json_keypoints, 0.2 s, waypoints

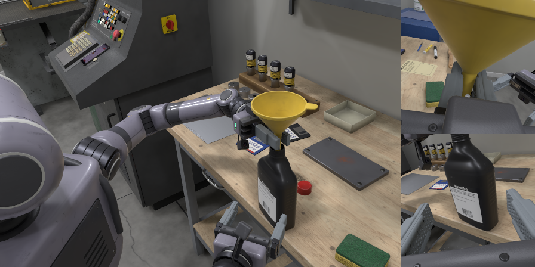R 415 233 144, 18 98 -9, 98 -18 -1, 94. L 449 369 246, 67 -74 0, -74 -67 1, 17. Camera 492 -291 712, -27 79 -55, 96 26 -10
{"right": {"points": [393.6, 115.5, 154.7, 359.4, 243.4, 144.4, 471.4, 222.6, 143.4]}, "left": {"points": [368.6, 458.0, 245.9, 435.0, 356.3, 245.8, 462.6, 381.2, 245.5]}}

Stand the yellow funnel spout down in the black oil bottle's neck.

{"right": {"points": [392.5, 116.0, 154.3, 359.3, 244.3, 144.2, 471.2, 222.5, 143.1]}, "left": {"points": [367.6, 457.5, 241.5, 420.5, 343.2, 242.0, 476.8, 394.7, 241.8]}}
